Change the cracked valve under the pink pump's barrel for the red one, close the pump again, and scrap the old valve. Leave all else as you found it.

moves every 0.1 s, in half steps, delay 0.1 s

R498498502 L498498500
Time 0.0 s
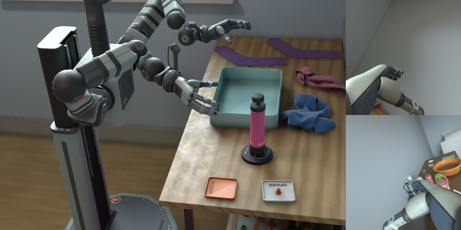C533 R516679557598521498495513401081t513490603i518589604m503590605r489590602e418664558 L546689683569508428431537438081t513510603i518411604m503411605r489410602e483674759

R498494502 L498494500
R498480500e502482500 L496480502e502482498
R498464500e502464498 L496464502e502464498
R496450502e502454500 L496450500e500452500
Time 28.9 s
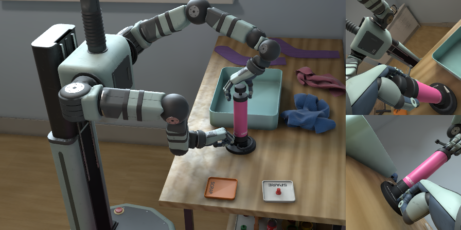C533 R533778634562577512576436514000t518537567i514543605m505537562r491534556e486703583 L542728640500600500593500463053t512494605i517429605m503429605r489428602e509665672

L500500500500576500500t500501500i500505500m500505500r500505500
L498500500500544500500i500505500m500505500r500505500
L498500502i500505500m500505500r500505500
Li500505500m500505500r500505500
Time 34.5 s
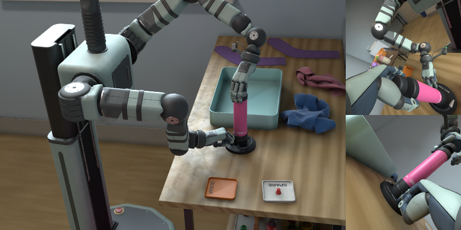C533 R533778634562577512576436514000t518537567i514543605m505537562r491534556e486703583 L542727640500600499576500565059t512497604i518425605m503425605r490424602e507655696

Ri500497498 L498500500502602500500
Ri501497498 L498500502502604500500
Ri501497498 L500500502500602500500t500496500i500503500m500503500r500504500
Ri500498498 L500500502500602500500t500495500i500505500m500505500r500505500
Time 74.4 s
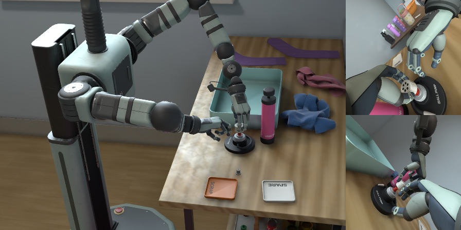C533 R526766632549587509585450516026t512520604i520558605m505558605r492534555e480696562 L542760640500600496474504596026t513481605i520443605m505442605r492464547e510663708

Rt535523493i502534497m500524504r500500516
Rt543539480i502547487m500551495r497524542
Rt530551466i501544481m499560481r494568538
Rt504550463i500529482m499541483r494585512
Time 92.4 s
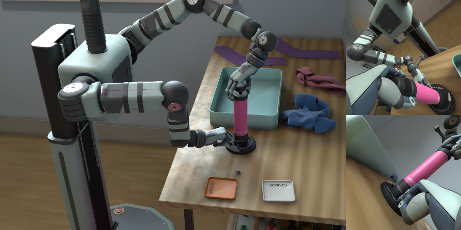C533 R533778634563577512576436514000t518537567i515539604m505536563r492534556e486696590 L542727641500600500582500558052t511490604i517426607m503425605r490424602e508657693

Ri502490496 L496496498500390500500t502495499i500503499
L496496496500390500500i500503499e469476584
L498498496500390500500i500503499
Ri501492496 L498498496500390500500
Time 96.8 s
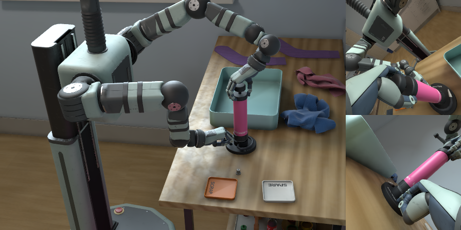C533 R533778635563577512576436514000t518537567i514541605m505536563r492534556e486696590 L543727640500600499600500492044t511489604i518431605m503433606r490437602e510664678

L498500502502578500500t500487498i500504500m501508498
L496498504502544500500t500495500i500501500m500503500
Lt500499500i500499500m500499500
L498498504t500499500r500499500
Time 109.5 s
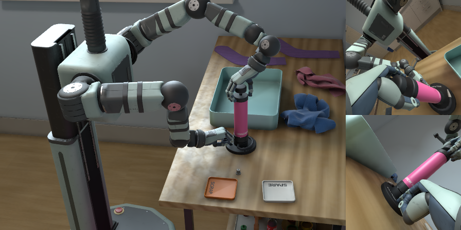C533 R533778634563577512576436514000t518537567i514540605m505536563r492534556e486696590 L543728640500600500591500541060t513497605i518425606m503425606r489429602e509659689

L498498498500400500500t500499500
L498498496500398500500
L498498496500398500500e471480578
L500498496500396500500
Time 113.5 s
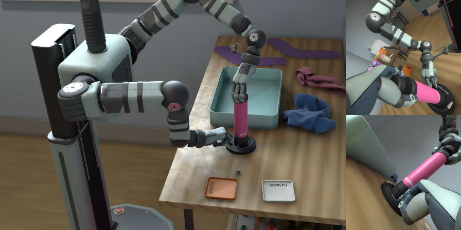C533 R533778634563577512576436514000t518537567i515540604m505536563r492534556e486696590 L542729640499600500555500583043t514489605i518433605m503432606r489439602e506655701

hold
L498494498500502500500
L498496498500514500500
L500496498500528500500
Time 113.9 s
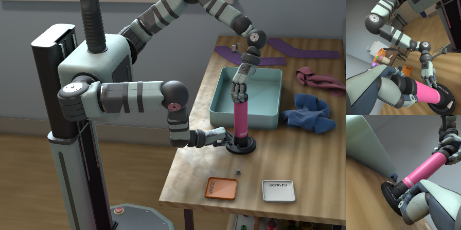C533 R533778634563577512576436514000t518537567i514540604m505536563r492534556e486696590 L542729640500600500556500583043t514489605i518433605m503432606r489439602e506655699

L500496498498534500500
L500496498498534500500
L500496498500522500500
Ri500496498 L498496498
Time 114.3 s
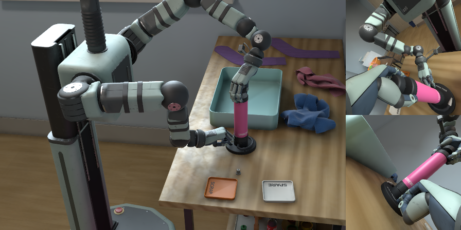C533 R533778634563577512576436514000t518537567i514540604m505536563r492534556e486696590 L543729640500600500574500568043t514489605i518433605m503432606r489439602e508657694

Ri500497498
L498496498498500500500
L498496498498502500500
L500496498500514500500
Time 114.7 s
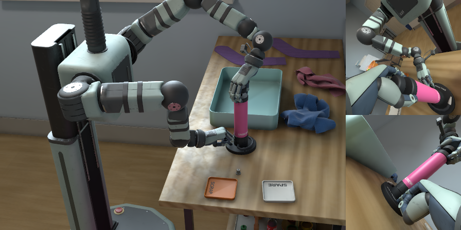C533 R533778634563577512576436514000t518537567i514540604m505536563r492534556e486696590 L543729640500600500575500566043t514489605i518433605m503432606r489439602e508657694

L500496498500528500500
L500496498500534502500
Ri500498499 L498496498500534502500
L498496498498522500500t498468491
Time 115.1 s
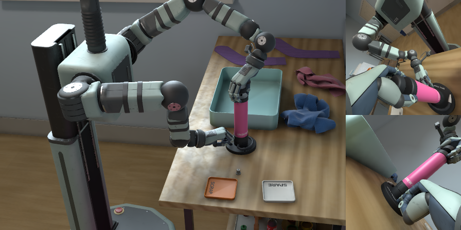C533 R533778634563577512576436514000t518537567i514540604m505536563r492534556e486696590 L543729640499600500586500551043t514489605i518433605m503432606r489439602e510659689

hold
Ri500499499
Ri500499499
Ri500500499 L498496498500502500500
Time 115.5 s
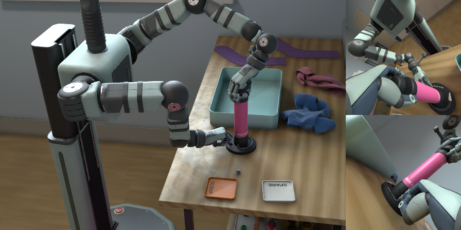C533 R533778634563577512576436514000t518537567i514540605m505536563r492534556e486696590 L543729640500600500589500545043t513489605i518433605m503432606r489439602e510659688

Ri499500500 L498496498500516500500
Ri499501500 L500496498500528502500
L500496498500534502500
Ri500499499 L498498498500534500500
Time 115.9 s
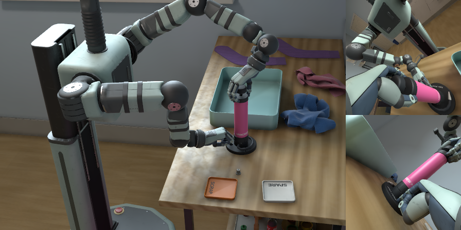C533 R533778634563577512576436514000t518537567i514542605m505536563r492534556e486696590 L543729640500600500594500533043t513489605i518433605m503432606r489439602e510662684

Ri500498498 L498496498500522500500
hold
hold
hold
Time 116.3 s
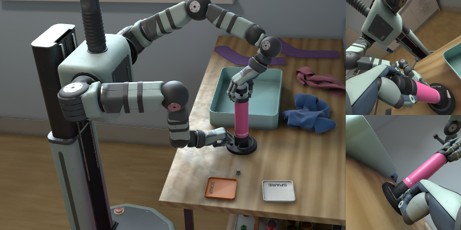C533 R533778634563577512576436514000t518537567i514542605m505536563r492534556e486696590 L543729640500600500598500521043t512489605i518434605m503432606r489439602e511663682

L498496498500516500500
L500496496500532500500t500472493i499516497m501511497
L500496496500550500500t500474494i499514497r500503500
L500496498500562502500t500476495i499513498m501510498r500502500e496522451
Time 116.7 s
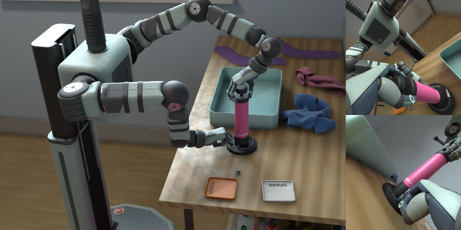C533 R533778634563577511576436514000t518537567i514543605m505536563r492534556e486696590 L544729639500600500600500505044t512489605i518434605m504432606r489439602e511665677

Ri500498499 L498496498500562502500t500478496m501509498
Ri500498499 L498496500500552500500t500484498i499509499m501507499
L498496500500530500500t500494500i500503500m500502500r500501500
Lt499500500i500499500m499500500r500499500
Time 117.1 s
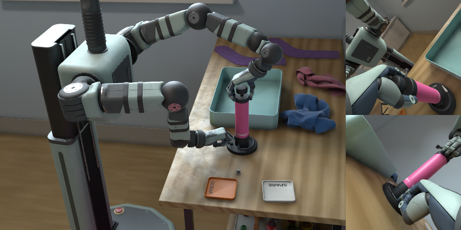C533 R533778634563577512576436514000t518537567i514543605m505536563r492534556e486696590 L544728639500600500594500465045t512490605i518433606m504432606r489439602e509667669

Lm500499500
L496498502500494500500t499500500i500499500r500498500
L496498502500476500500t499500500i500499500m500499500r500498500
L496498500500452500500t500502500i500497500m500497500r500496500
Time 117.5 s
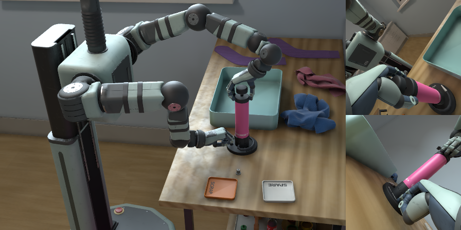C533 R533778634563577512576436514000t518537567i514543605m505536563r492534556e486696590 L544728639500600500595500468048t512492605i518432606m504431606r489437602e510666671

L496500500500424500500t500506499i500494500m500494500r500492500
L496500500500402500500t501507499i500493500m500492499r500488500
L498498500500394500500t501505499m500495499
L498496500500394500500t501501500i499498499m500499499
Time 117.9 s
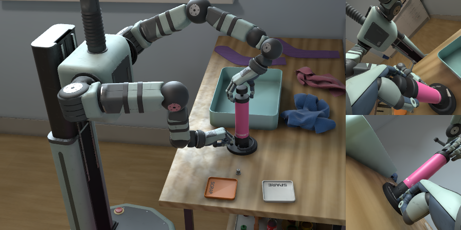C533 R533778634563577512576436514000t518537567i514543605m505536563r492534556e486696590 L544728639500600500594500535061t512498604i518425606m504424605r489426603e510661685

L496496498500392500500t500498501i499500500r501498500
L496498498500390500500
L498498498500392500500
L500498498500392500500t500499500e473482578
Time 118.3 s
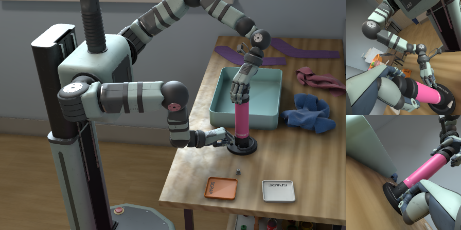C533 R533778634563577511576436514000t518537567i514543605m505536563r492534556e486696590 L543728639500600500540500591060t512497605i517425606m504425605r490424603e505654703

L500498496500392500500
L500498496500394500500
L500498496500392500500
L502498496500392500500m500502501r500501500
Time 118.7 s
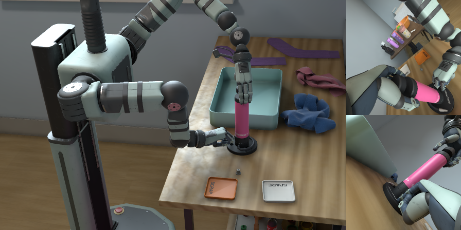C533 R533778634563577511576436514000t518537567i514543605m505536563r492534556e486696590 L543728639499600500473500596059t512496605i517425606m504425605r490424603e499649713

L502500496500392500500t500496500i500503500m500505501r500504500
L502500496500394500500m500505500
L500500496500406500500m500505500r500504500
L500500496500422500500t500497500i500503500m500505500r500504500
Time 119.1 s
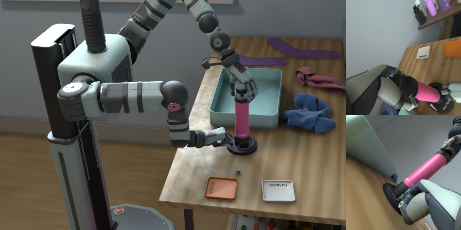C533 R533778634563577511576436514000t518537567i514543605m505536563r492534556e486696590 L544728638499600500414499550053t512493605i517427606m504429605r490427603e494641700

L500500498500452500500t500496500i500503500m500505500r500504500
L500500500500482500500i500503500m499500500r500505500
Lt500501500i500504500r500505500
Li500504500r500505500
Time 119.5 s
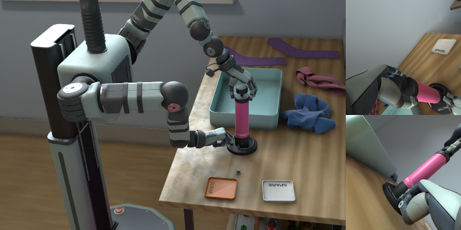C533 R533778634563577512576436514000t518537567i514543605m505536563r492534556e486696590 L544728638500600500403500523048t513491605i517430606m503430606r490433603e493639693

Lt500499500i500500499m500501500r500503500
Lt500492499i500503499m501503499
Lt501485498i500506499m501505499
L496500498t501482498i500509500m500506499
Lt501484498
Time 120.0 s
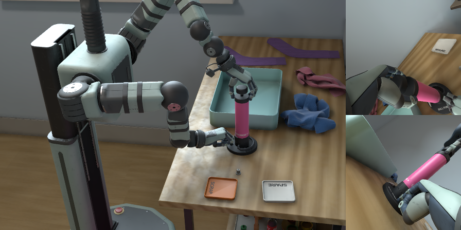C533 R533778634563577512576436514000t518537567i514543605m505536563r492534556e486696590 L544728638500600500403500523045t513489604i518431605m503431605r490436603e493640692

L498500498t501483498i500512499m500508499r500502500
hold
Ri500497498
Ri500497498 L498500498500508500500t502474494i499516497m501510498
Ri500497498 L500500496500522500500t503469492i499518497m501511498
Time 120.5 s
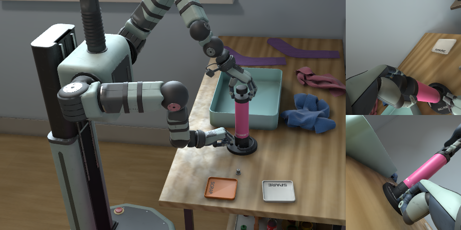C533 R533778634563577512576436514000t518537567i514543605m505536563r492534556e486696590 L544728638500600500403500525044t512489605i518432605m503432605r490438603e493640693

Ri500497498 L500500496500546500500t503468491i499519496m501512497
Ri500497498 L500500498500570500500r500501500e522528574
Ri500497498 L498500498500588500500
Ri500497498 L500500498498596500500
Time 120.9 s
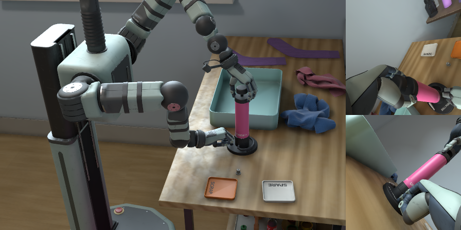C533 R533778634563577511576436514000t518537567i514543605m505536563r492534556e486696590 L544728638499600500425499566044t512489605i518433605m503432605r490438603e496644706

Ri500497498 L498498498498596498500
Ri500497498 L498498500498596498500
Ri500497498 L498498498500594498500
Ri500497498 L498500500500594498500
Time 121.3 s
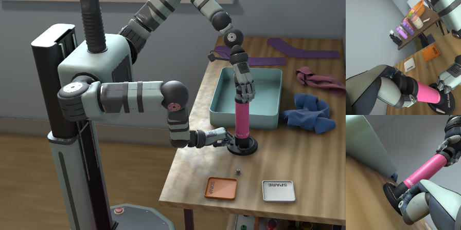C533 R533778634563577511576436514000t518537567i514543605m505536563r492534556e486696590 L544729638499600500485500599043t513489605i518433605m503432605r490438603e501651711

Ri500497498 L496500500498594500500
Ri500497498 L496500500500596500500
L496500502500588500500
L496500504500578500500t497469491i500521496
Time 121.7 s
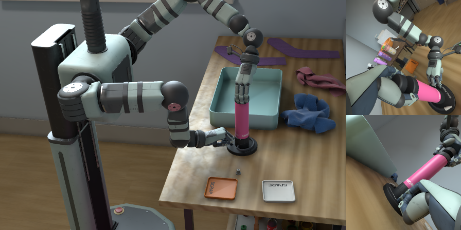C533 R533778634563577512576436514000t518537567i514542605m505536563r492534556e486696590 L544728638500600500550500587043t518487604i517431605m502432605r490439603e507655700

Ri500498499 L496500504500556500500
Ri500499499 L498500504500528500500t492471491m502512497
Ri500500499 Lt489471492i502523496
Ri500501499 Lt488472492
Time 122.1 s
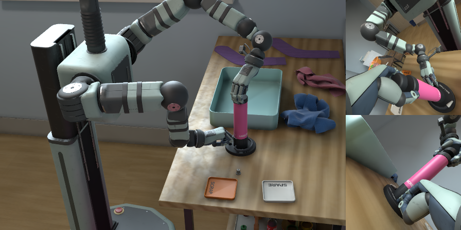C533 R532778635563577512576436514000t518537567i514540605m505536563r492534556e486696590 L543728638500600499569500572042t522486604i516430605m502432605r490439603e508657695

Ri500501500 Lt487472491m502513497
R503510494i500502500 L498502502502496502500t486472492
R503506492 L492500499502488502500t485473492
R503496486i499503500 L490500499500482500500
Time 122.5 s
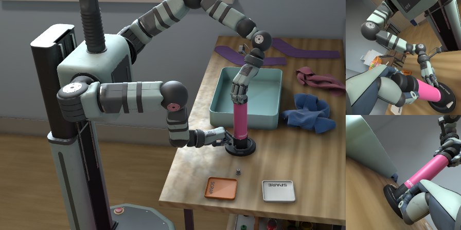C533 R532778635562577512576437514000t518537567i515540604m505536563r492534556e486695590 L543728637499600500566501575043t519486605i517430605m502432605r490439603e508657696

R502482478 L492500499500478500500t486473491i501522496m502513497
R492468477498500502500i499504500 L494498499500482500500
R476458480499500506500i500502500 Li500519496m502512497
R462454477497500514500i500501500 Lt496470492i500516497r500505499
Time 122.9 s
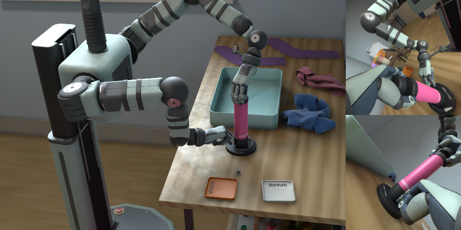C533 R530771630559580511578440515000t518537567i515540604m505536563r492534556e486688586 L542728638500600499556501583043t507489604i518434605m503432605r490438603e507655699

R450456476496500520500
R452462480496500518500i500501500e470508379 L496498498t502470493
R467474487499500512500i500501500
R483486492499500506500i500501500 Lt505470493
